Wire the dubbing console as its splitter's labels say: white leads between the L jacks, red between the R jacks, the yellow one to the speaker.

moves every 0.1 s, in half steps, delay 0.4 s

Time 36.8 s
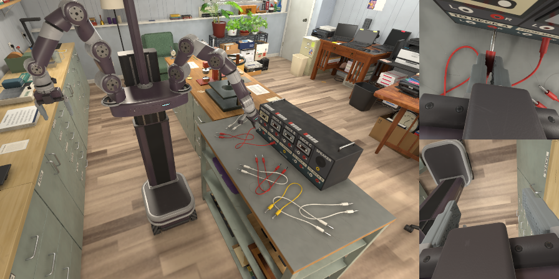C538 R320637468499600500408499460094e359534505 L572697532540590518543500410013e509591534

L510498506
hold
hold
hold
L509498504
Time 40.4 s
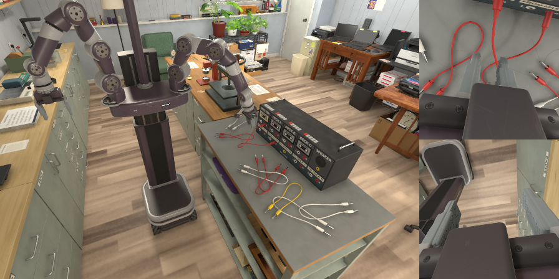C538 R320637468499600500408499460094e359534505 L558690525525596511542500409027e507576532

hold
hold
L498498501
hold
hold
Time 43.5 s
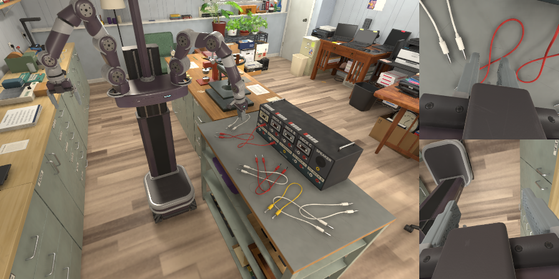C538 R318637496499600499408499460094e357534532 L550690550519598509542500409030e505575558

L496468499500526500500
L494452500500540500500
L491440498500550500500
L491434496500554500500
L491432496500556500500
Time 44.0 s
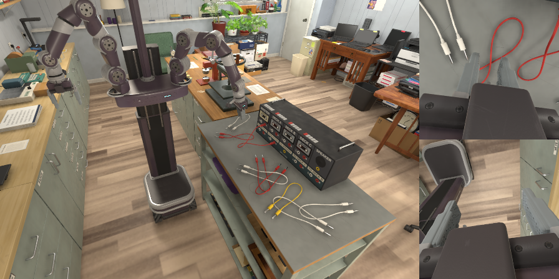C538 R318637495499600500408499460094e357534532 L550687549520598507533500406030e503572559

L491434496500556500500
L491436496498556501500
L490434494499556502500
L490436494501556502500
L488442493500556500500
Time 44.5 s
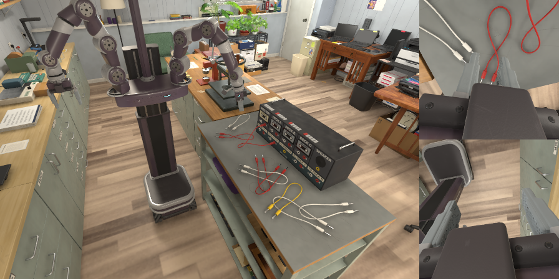C538 R318637495499600500408499460094e357534532 L548670548522598497484500401030e497557564

L483454492498554501500
L476470488498556501500
L471486485500556500500
L467496484500556500500
L464500483500556500500
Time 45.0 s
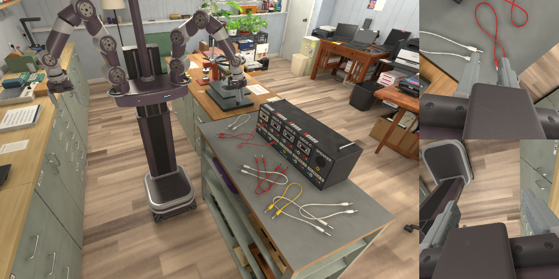C538 R318637495499600500408499460094e357534532 L544655547517598486437500422030e488549568

L462500483498556501500
L462498483498556501500
L462498483500556500500
L464500483500556500500
L467508486498556501500
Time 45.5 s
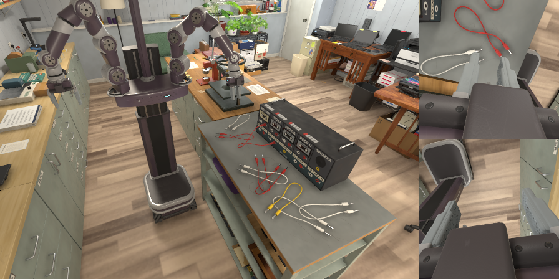C538 R318637495499600500408499460094e357534532 L536653543508597479407500464030e484548569

L474518489498554501500
L481534491498554501500
L488548493498556501500
L493558496500554500500
L493562498500554500500
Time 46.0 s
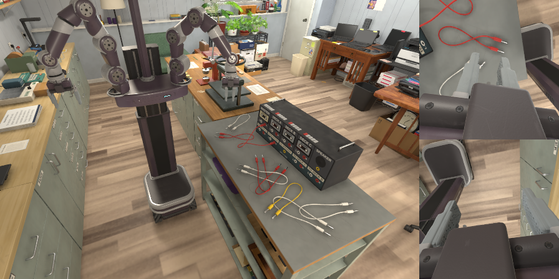C538 R318637495499600500408499460094e357534532 L526655539497597477401500515030e483549568

L494564500500554500500
L496564499498554501500
L495562497498554499500
L493564498499554498500
L494564500500554500500
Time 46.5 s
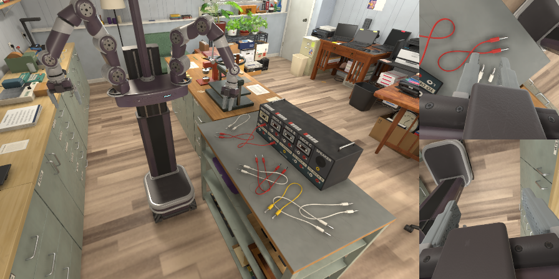C538 R318637495499600500408499460094e357534532 L524671537485597482422499563030e495559563

L496564499500554500500
L496564499499554498500
L493564498498554499500
L493562498498554501500
L494560500500552500500
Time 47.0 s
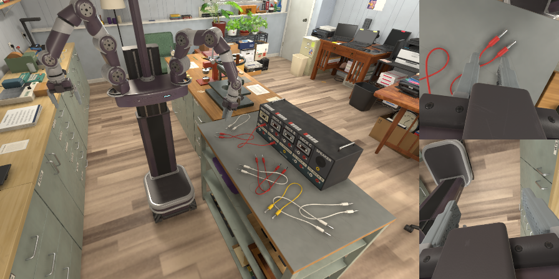C538 R318637495499600500408499460094e357534532 L523689537477597492464499593030e504573556

L496550499499542498500
L498536499499530498500
L498518501500516500500
hold
L499498502499500498500
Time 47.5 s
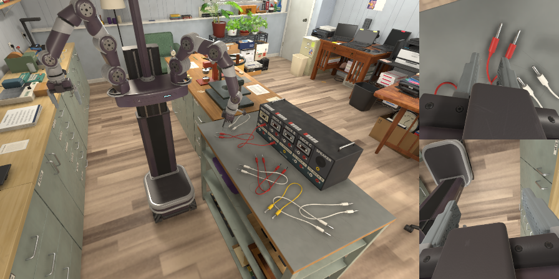C538 R318637495499600500408499460094e357534532 L521706536475597503512500599030e509587549

hold
L498498501500500500500
hold
hold
L500522506
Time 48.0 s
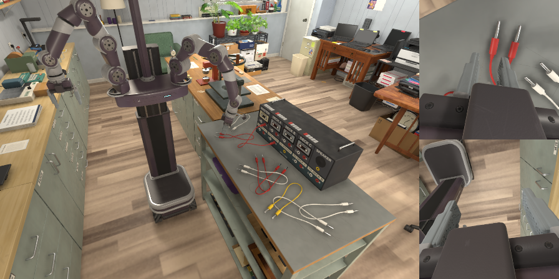C538 R318637495499600500408499460094e357534532 L521708536476597505519500598030e509589548

L501546512
L501558512
L502558508
L501544504
L499524502
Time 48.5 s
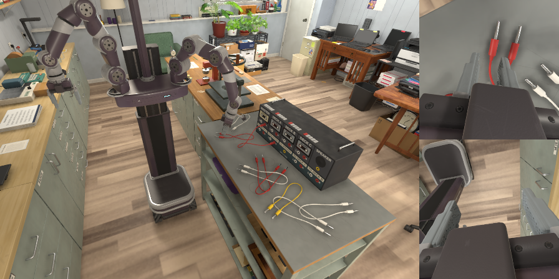C538 R318637495499600500408499460094e357534532 L521713537475597505519500598030e511594548

hold
L499504502
hold
hold
L499504502500500500470
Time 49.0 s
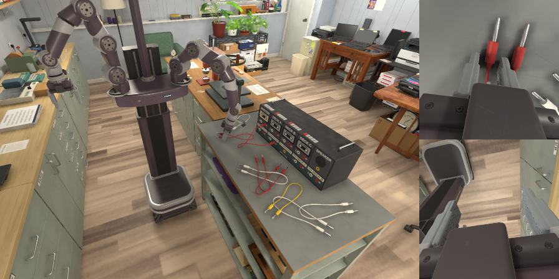C538 R318637495499600500408499460094e357534532 L521722538475597505519500598030e513602548

hold
hold
hold
L498500499
L498476499500498500500
L498450501502492499500
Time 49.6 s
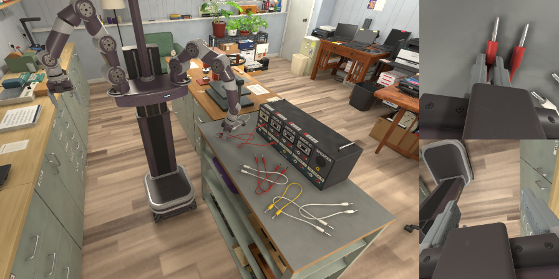C538 R318637495499600500408499460094e357534532 L522722538476597505519500598012e513602548

L502442501504474501500
L505448503506456500500
L507456502509448502500
L507462502509448502500
L509462504507448502500
L509460502507446502500
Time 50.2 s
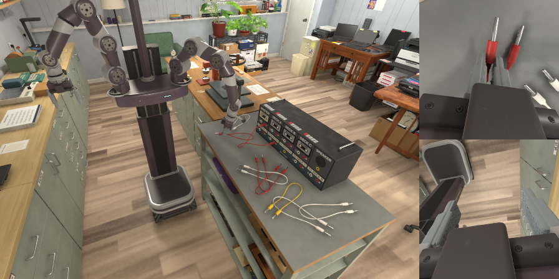C538 R318637495499600500408499460094e357534532 L522713538476597503505498600012e511592550

L507462502507446504500
L507462502507446504500
L509466504506448507500
L511472503506448507500
L513478503506448507500
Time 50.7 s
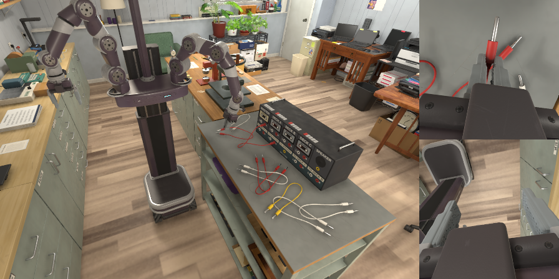C538 R318637495499600500408499460094e357534532 L524703539474597497456491590012e511584554

L516484504504448507500
L520490505504448507500
L522496504504448507500
L522498504502446508500
L524498504502446506500
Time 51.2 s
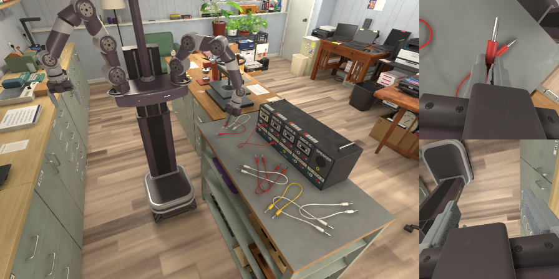C538 R318637495499600500408499460094e357534532 L527695539472595489419483557012e512580558

L524498504502448506500
L522498504500448506500
L522498504498448507500
L522498504498448509500
L524498506498446509500
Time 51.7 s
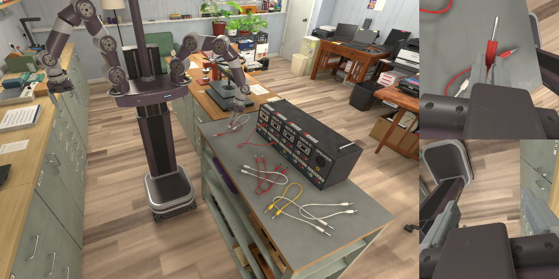C538 R318637495499600500408499460094e357534532 L534694540474594478404476510012e514581563

L522498504498448507500
L522498504495448505500
L522498504495446505500
L524498504495446505500
L524498504493448504500
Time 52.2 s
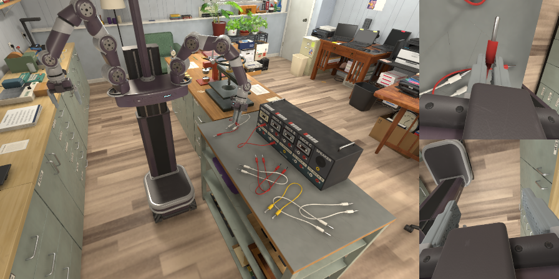C538 R318637495499600500408499460094e357534532 L540694541481592465413468463012e516582569

L522498504493448504500
L522498504493448504500
L522498504493448504500
L524500504492448502500
L524500504492446502500
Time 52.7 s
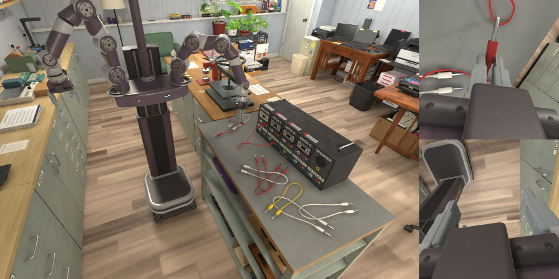C538 R318637495499600500408499460094e357534532 L547694543497589455443462428012e515582573

L522498504492448500500
L524498504491446498500
L524498504491446498500
L524498504491446498500
L524498504491448498500
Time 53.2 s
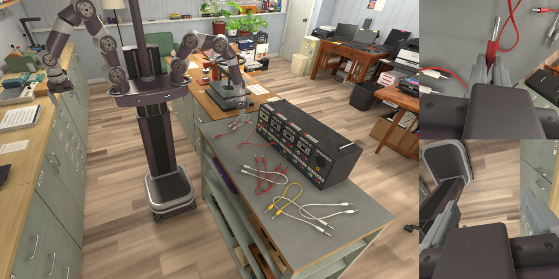C538 R318637495499600500408499460094e357534532 L553695544518586453486455412012e511583574

L519498503493458498500
L513498503495470497500
L507498502498482499500
hold
hold
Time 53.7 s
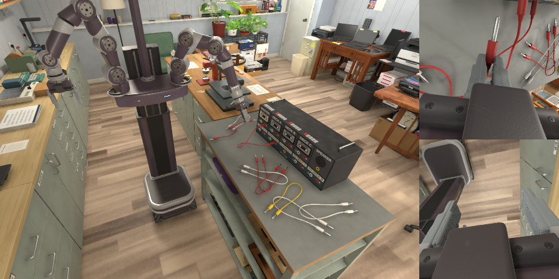C538 R318637495499600500408499460094e357534532 L559695545540583461527448419012e504586572

hold
R500504500 L498504501
R498516501e500518500 L498516501e502518499
R498534501e501536502 L500532500e502534499
R500546500e500546500 L500546500e500546500
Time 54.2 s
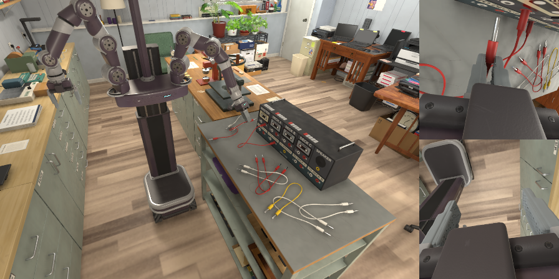C538 R318637495499600500408499460094e357534532 L561695545545582464536447423012e502586571

R500548500e498544499 L500548500e500548500
R498544501e498542499 L500544500e500544500
R498534501e503540503 L498532501e498534501
R498518501e505526505 L498516501e498518501
Le500506500
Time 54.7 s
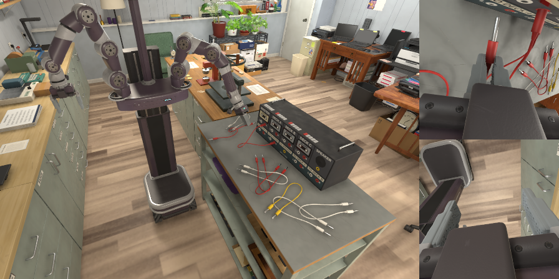C538 R318646495499600500408499460094e356543531 L561705545545582464536447423012e503596571

hold
R500500500
hold
hold
L500478500
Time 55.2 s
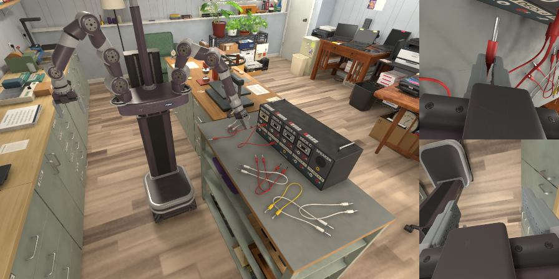C538 R318651495499600499408499460094e357548532 L561709545545582464536447423012e503600571

L500450500
L498432501
L496430499
L498450499
hold
hold
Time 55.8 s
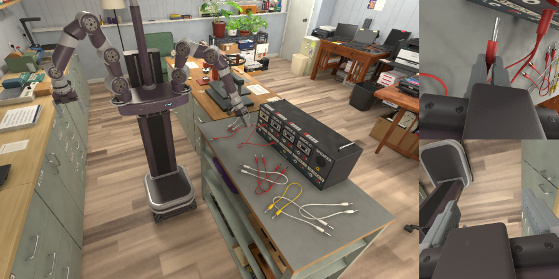C538 R318651495499600500408499460094e357548532 L561700545545582465536447423012e500593571

hold
L500498500
hold
R498506501e500506500 L498504501e504504499
R500522500e500522500 L498520501e504520499
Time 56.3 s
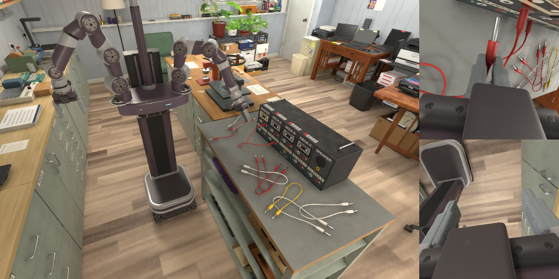C538 R318651495499600500408499460094e357548532 L561694545545582464536447423012e499588571

R500536500e500536500 L500536500e500538500
R500546500e498542499 L500546500e500548500
R498550501e495542495 L500550500e502548499
R498544501e498540499 L498544501e502544499
R500534500e503540503 L498534501e498536501
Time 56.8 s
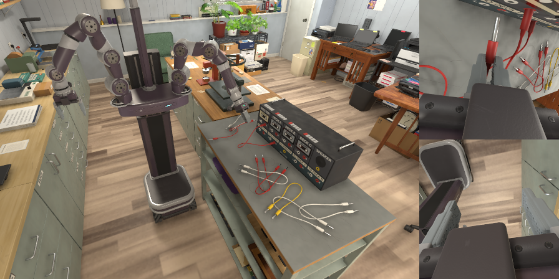C538 R318656495499600500408499460094e357553531 L561699545545582464536447423012e499592571

R500518500e508530506 L500516500e496520501
Le498506501
hold
hold
hold
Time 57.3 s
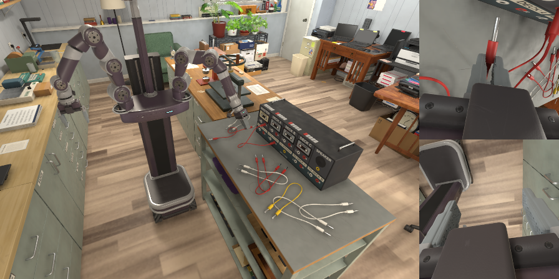C538 R318666495499600500408499460094e357563532 L561709545545582464536447423012e499602571

L498496499
L488472493
L479444483
L468416467
L470404452499502502500
